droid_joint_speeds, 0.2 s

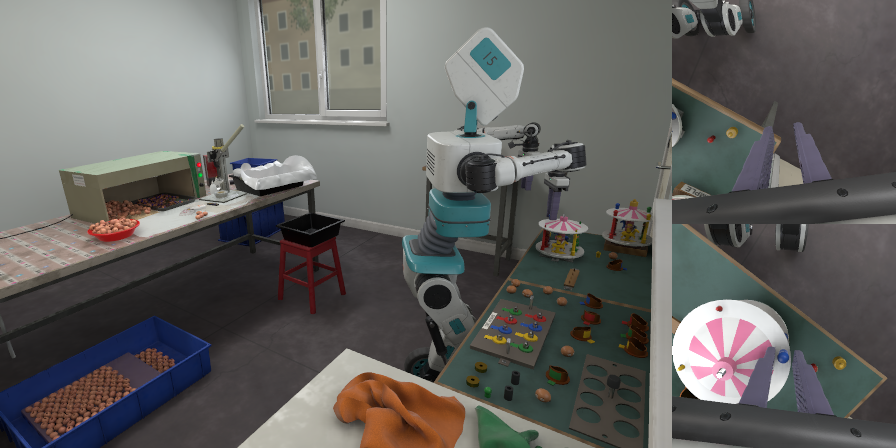R joints 96 -12 -99 63 -80 83 -101, 446 127 899, 0 0 -100, 8 100 0, 26. L joints 94 70 -86 100 -87 98 -145, 440 397 952, 0 0 -100, -10 99 0, 29. Torso joints 335. Base. Camera -317 -1504 1448, -6 94 -33, 100 5 -4

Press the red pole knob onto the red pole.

[0.12, 0.05, 0.09, 0.05, 0.07, 0.11, 0.00, 0.80, -0.08, -0.17, -0.02, 0.01, -0.03, -0.10, 0.59, 0.78, 0.000, 0.000, 0.000, 0.00]
